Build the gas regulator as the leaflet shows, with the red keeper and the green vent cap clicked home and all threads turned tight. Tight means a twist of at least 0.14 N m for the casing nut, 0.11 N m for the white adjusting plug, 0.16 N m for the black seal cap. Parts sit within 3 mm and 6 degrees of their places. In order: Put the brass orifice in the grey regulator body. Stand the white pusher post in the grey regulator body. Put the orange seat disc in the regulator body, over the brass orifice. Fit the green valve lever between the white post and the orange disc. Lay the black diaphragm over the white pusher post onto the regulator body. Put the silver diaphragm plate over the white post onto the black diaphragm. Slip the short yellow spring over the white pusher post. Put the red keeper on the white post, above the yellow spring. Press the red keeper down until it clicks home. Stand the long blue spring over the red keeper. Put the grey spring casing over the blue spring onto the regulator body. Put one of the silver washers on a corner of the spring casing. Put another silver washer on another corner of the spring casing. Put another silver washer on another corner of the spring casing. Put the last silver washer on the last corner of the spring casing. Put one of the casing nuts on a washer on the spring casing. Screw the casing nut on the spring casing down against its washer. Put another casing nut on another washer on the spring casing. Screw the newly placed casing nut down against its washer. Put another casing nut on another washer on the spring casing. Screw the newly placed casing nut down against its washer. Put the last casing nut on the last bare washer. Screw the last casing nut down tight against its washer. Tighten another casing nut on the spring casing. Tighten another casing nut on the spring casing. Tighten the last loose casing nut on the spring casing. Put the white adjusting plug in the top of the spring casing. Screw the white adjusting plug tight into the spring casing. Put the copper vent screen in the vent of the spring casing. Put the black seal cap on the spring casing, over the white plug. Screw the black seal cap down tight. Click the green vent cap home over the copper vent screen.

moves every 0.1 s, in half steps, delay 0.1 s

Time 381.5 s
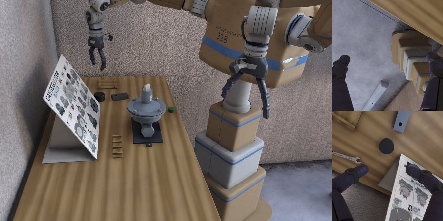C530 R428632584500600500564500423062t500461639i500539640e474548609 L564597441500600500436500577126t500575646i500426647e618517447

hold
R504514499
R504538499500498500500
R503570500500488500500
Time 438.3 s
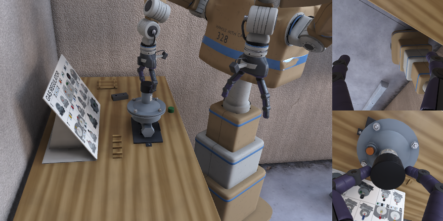C530 R490627521500600501551500414052t500469633i500537640e491533571 L564597441500600500437500577126t500575646i500426647e618517447

Rt500504505i500483496
Rt500513502i500468489
Rt500521495i500462483
Rt500522492i500465484
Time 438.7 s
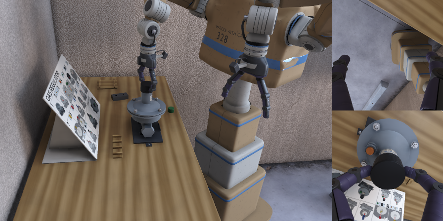C530 R490627520500600501551500414044t500469637i500530639e491533571 L564597441500600500436500577126t500575646i500426647e618517447

R501498504500510500500t500522488i500467481
R501498504497530500500
R500498503497546500500t500522488
R500496503500550500500
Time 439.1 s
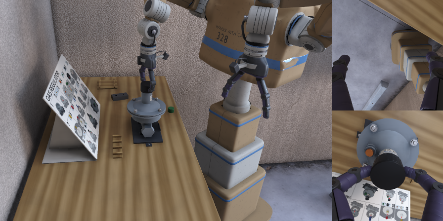C530 R490627521500600500538500408043t500470636i500530638e491534571 L564597441500600500437500577126t500575646i500426647e618517447

R501496502500550500500e500508494
R501496502500550500500
R501496504500550500500
R501494504500550500500t500522490i500468483
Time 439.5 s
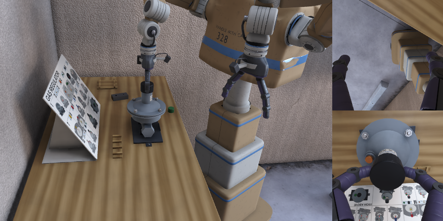C530 R490627520500600501506501400043t500470635i500530638e490536571 L564597441500600500436500577126t500575646i500426647e618517447

R501494504498550501500
R501494504498550501500
R501494504500550500500
R501494504500548500500e504504492
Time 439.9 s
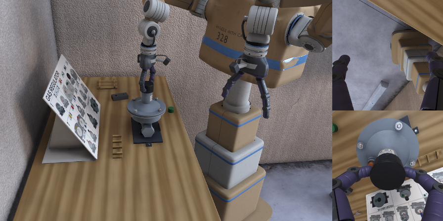C530 R490627520500600500464500407043t500470635i500530638e488538572 L564597441500600500437500577126t500575646i500426647e618517447

R501494504500548500500
R501494504500550500500
R501494504500540500500
hold
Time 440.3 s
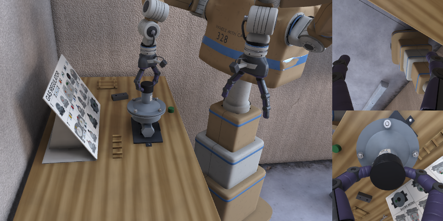C530 R490627520500600500433500425043t500470635i500530638e488540572 L564597441500600500437500577126t500575646i500426647e618517447

R501494504500504500500
hold
hold
R501494504500496500500t500511496i500482494
R501494504500486500500t500499500i500499500
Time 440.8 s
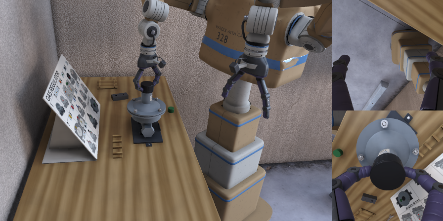C530 R490627520500600500430500429043t500470635i500530638e488540572 L564597441500600500437500577126t500575646i500426647e618517447

R501494504500448500500t500499502i500501503
R501496504500408500500e509482498
R501498504500390500500
R501498502502386499500
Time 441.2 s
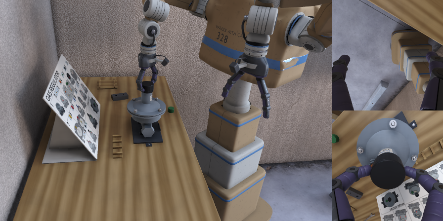C530 R490627520500600500460500408048t500468637i500533640e489538572 L564597441500600500436500577126t500575646i500426647e618517447

R501498502502384499500t500500501e515480493
R501498502499394498500
R503498503499430498500i500497500
R501498504500476500500
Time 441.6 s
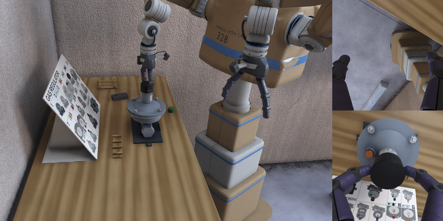C530 R490627520500600501533500406049t500467638i500533641e491534571 L564597441500600500436500577126t500575646i500426647e618517447

hold
Rt500497500i500504500
Rt500501499i500496499
Rt500512496i500481494
Rt500522491i500466486
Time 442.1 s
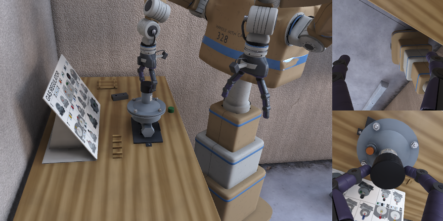C530 R490627520500600500551500414049t500467638i500533641e491533571 L564597441500600500437500577126t500575646i500426647e618517447

Rt500524489i500463482
R500498503500504500500i500464483
R501496504500520500500
R503496503500538500500
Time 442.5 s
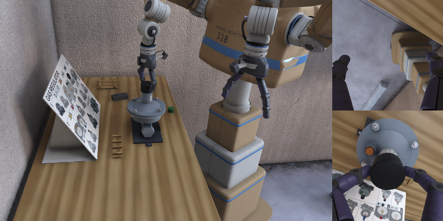C530 R490627520500600501550500413045t500469637i500530640e491533571 L564597441500600500437500577126t500575646i500426647e618517447

R501496504500548500500
R501496504498552501500
R501496504500552500500
R501496502500550500500e502506493
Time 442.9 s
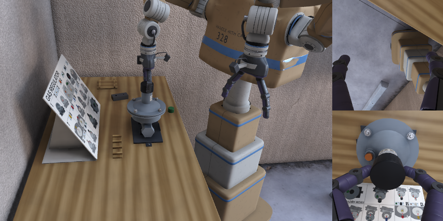C530 R490627520500600500514500401045t500469637i500530640e490535572 L564597441500600500437500577126t500575646i500426647e618517447

R501496502500548500500
R501496504500550500500
R501496504500550500500
R501496504501550502500
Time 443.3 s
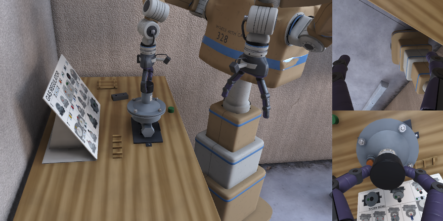C530 R490627520501600500482500402045t500469637i500530640e489537572 L564597441500600500437500577126t500575646i500426647e618517447

R501496504501548502500
R501496504500550500500
R501496504500550500500
R501496504500546500500
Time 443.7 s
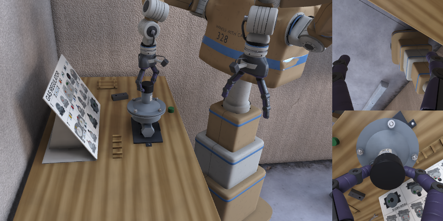C530 R490627520500600500443500418045t500469637i500530640e488539572 L564597441500600500437500577126t500575646i500426647e618517447

R501496504500528500500
hold
hold
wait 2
R501496504500498500500t500518493i500471488
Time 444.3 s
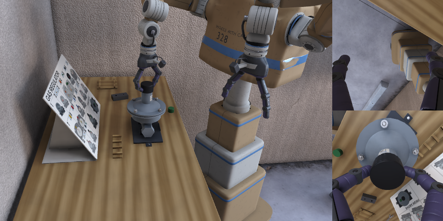C530 R490627520500600500430500428045t500469637i500530640e487541572 L564597441500600500437500577126t500575646i500426647e618517447

R501496504500488500500t500513495i500477492e506492495
R501496504500448500500t500511497i500481494
R503496503502408499500t500509497i500485495
R503498503502390499500t500508498i500487496
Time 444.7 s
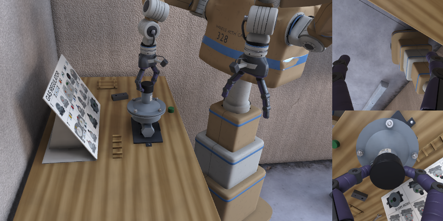C530 R490627520500600500451500413046t500468638i500531640e488539572 L564597441500600500437500577126t500575646i500426647e618517447

R501498504500386500500t500506498i500489497e513480494
R501498504499384498500t500505498i500491497
R501498504500392500500i500492498
R501498504500432500500t500504499i500492498
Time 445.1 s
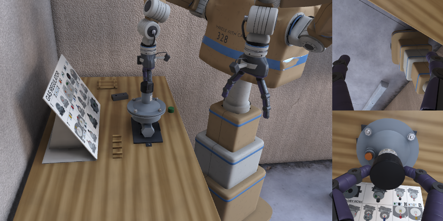C530 R490627520500600500532500405047t500468637i500531640e490535571 L564597441500600500436500577126t500575646i500426647e618517447

R500498503500474500500i500493498
R500498503t500503499i500494499
Ri500495499
Rt500505498i500492498
Rt500514494i500478492
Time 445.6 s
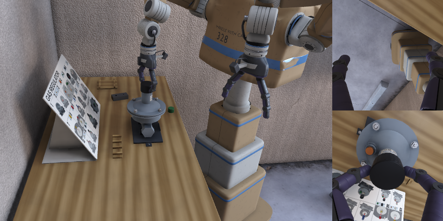C530 R490627520500600500551500414048t500467637i500531640e491534571 L564597441500600500436500577126t500575646i500426647e618517447

Rt500523489i500465483
Rt500523489i500465483
R503496503500504500500
R503496503500520500500
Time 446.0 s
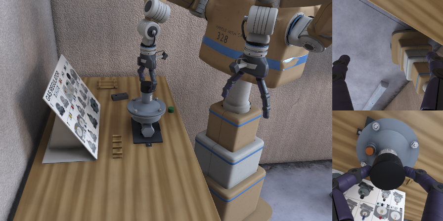C530 R490627520500600500550500414044t500469636i500530639e491534571 L564597441500600500437500577126t500575646i500426647e618517447

R501496504500538500500e500504497
R501494504500548500500
R501494504500550500500
R501494504500550500500
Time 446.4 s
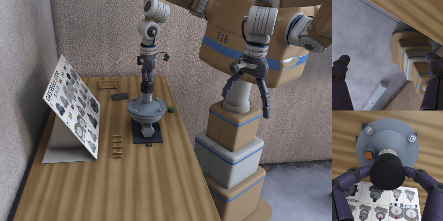C530 R490627520500600500524500403044t500469636i500530639e490535571 L564597441500600500437500577126t500575646i500426647e618517447

R501494504500550500500
R503494503501550502500
R503496503501550502500
R501496504500550500500
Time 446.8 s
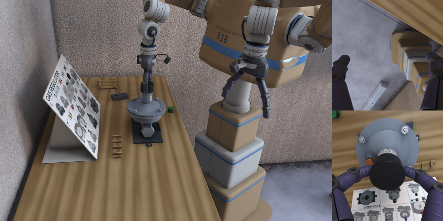C530 R490627520500600500487500401044t500469636i500530639e489537572 L564597441500600500437500577126t500575646i500426647e618517447

R501494504500550500500e500508494
R503494503500550500500
R503496503500550500500
R501496504502548499500
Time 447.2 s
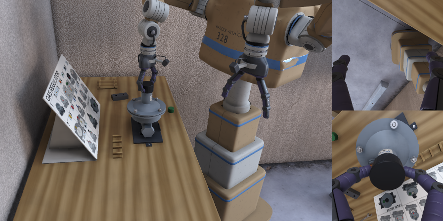C530 R490627520500600500451500413044t500469636i500530639e488539572 L564597441500600500437500577126t500575646i500426647e618517447

R503494503502546499500
R503494503500530500500
hold
hold
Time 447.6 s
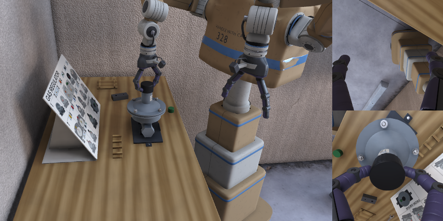C530 R490627520500600500429500429044t500469636i500530639e487541572 L564597441500600500437500577126t500575646i500426647e618517447

hold
R503494503500496500500t500517493i500473489
R503494503500486500500t500506498i500490497e508492494
R503494503502448499500t500500501i500500501
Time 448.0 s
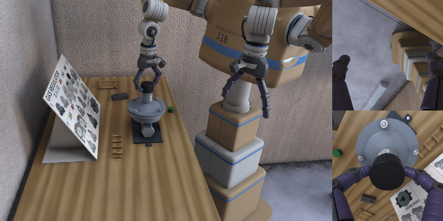C530 R490627520500600500431500428045t500469636i500530639e487541572 L564597441500600500437500577126t500575646i500426647e618517447

R503494503502408499500
R503496503500390500500t500501500
R501496504500384500500e513476494
R501496504500384500500
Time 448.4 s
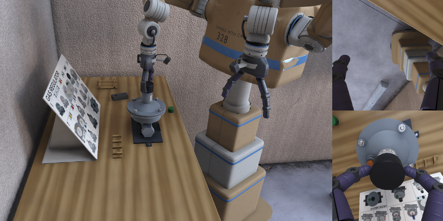C530 R490627520500600500490500401049t500467638i500532640e489538572 L564597441500600500436500577126t500575646i500426647e618517447

R500498503500392500500i500497500
R501498502500434500500i500496500
Rt500502500
Rt500503499i500496499
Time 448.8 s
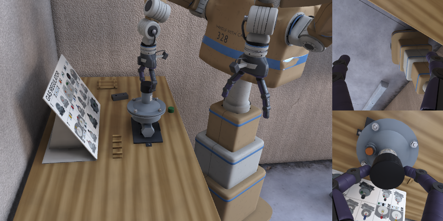C530 R490627520500600500550500414049t500466638i500532641e491533571 L564597441500600500436500577126t500575646i500426647e618517447

R501498504500500500500t500504499i500496499
Rt500501499i500499499
Rt500511496i500483494
Rt500521491i500468485
Rt500524489i500464482
R500496503500504500500i500465483
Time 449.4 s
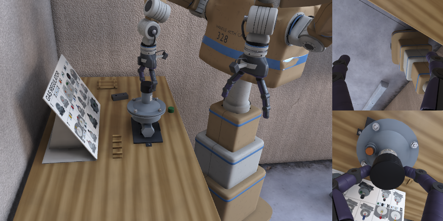C530 R490627520500600500550500414046t500468637i500531639e491534571 L564597441500600500437500577126t500575646i500426647e618517447

R500496503500520500500
R500496503500538500500t500522490
R501496502500548500500
R503496503500550500500e500506497
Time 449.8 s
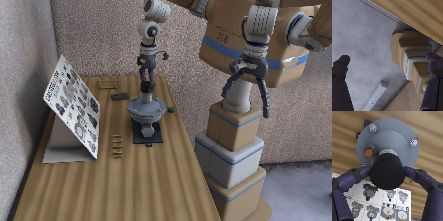C530 R490627520500600501541500409045t500469636i500530639e491535571 L564597441500600500437500577126t500575646i500426647e618517447

R501496504500550500500
R501496504500550500500
R501496504500550500500
R501496504500550500500
